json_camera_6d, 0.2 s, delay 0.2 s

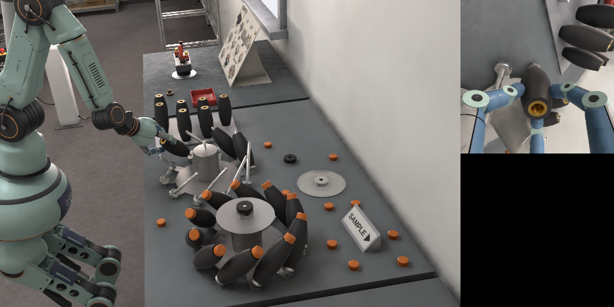R -210 -38 1639, 55 27 79, 54 -83 -10, 36, tips 0 -27 147, 21 13 146, -23 13 146. Base. Camera 895, -7 -86 -51
{"arm": {"position": [-0.210, -0.038, 1.639], "rotation": [-0.630, -0.483, 0.608, 0.545, -0.833, -0.097], "gripper": 0.036, "thumb": [0.000, -0.027, 0.147], "index": [0.021, 0.013, 0.146], "middle": [-0.023, 0.013, 0.146]}, "base": [0.000, 0.000, 0.000]}

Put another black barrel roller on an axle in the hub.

{"arm": {"position": [-0.197, -0.030, 1.659], "rotation": [-0.629, -0.482, 0.610, 0.543, -0.834, -0.100], "gripper": 0.021, "thumb": [-0.001, -0.015, 0.143], "index": [0.012, 0.007, 0.142], "middle": [-0.009, 0.003, 0.140]}, "base": [0.000, 0.000, 0.000]}
